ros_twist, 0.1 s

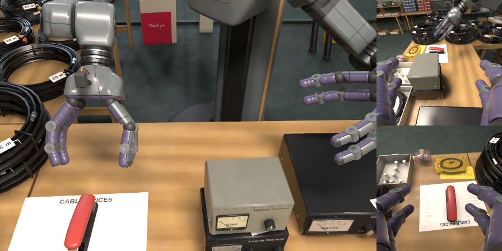R 763 263 201, 53 49 -69, 68 -74 0, 109, tips 22 -64 176, 22 64 176, -22 64 176, -22 -64 176. L 436 555 277, 70 -61 -37, -68 -73 -9, 151, tips 22 88 176, 22 -88 176, -22 -88 176, -22 88 176. Camera 966 713 721, -52 -50 -69, -69 72 0

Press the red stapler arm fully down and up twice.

finished: true
